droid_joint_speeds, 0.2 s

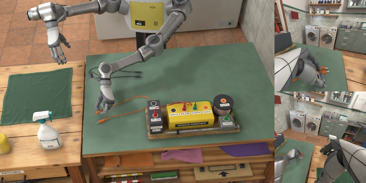R joints 81 70 -36 64 -89 85 -159, 704 -351 295, 0 37 -93, 100 0 0, 104, tips 9 -10 133, 25 112 135, 7 113 135, -11 113 131. L joints 89 -2 -76 39 34 -67 130, 869 -176 34, 47 -40 -78, -70 -71 -6, 0, tips 18 -40 122, 19 -61 123, 7 -49 68, -11 -47 60. Torso joints 559. Base. Camera 1958 244 1459, -66 -12 -74, -14 99 -4

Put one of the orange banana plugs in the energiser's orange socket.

[0.00, 0.00, 0.00, 0.00, 0.00, 0.00, 0.00, 0.00, 0.000, 0.000, 0.000, 0.000, 0.000, 0.000, 0.000, 0.000, 0.000, 0.000, 0.000, 0.000, 0.01, 0.48, 0.29, 1.04, -0.10, -0.66, 0.01, 1.00, 0.000, -0.001, 0.000, 0.000, 0.000, 0.000, 0.000, 0.000, 0.000, 0.000, 0.000, 0.000, 0.000, 0.000, 0.000, 0.00]
